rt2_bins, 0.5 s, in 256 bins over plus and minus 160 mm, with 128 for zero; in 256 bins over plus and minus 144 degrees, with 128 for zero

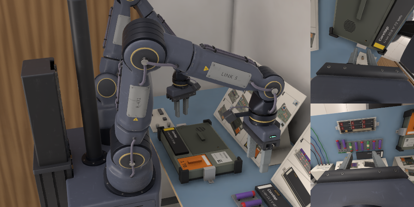R 375 -341 242, 0 0 -100, 0 100 0, 60. L 344 215 107, 1 0 -100, -96 -29 -1, 27. Base. Camera -84 -1099 845, 21 87 -45, 97 -25 -3

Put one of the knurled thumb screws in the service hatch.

0 128 128 128 128 128 128 116 106 180 101 128 128 137 192 128 128 128
